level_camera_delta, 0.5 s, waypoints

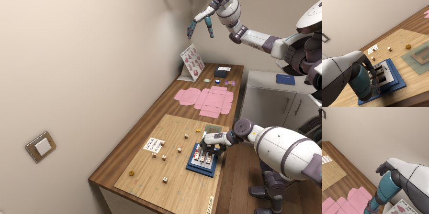R 239 269 1203, 0 100 0, -98 0 18, 119, tips 21 -14 152, 30 130 154, 6 130 155. L 198 723 615, -11 99 4, 94 12 -33, 4, tips 24 -40 134, 27 -72 137, 9 -56 78. Base. Camera 1644, -5 56 83, 100 8 0

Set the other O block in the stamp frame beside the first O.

L501507499498500496496t501491496i501508496m500500500 B500500500
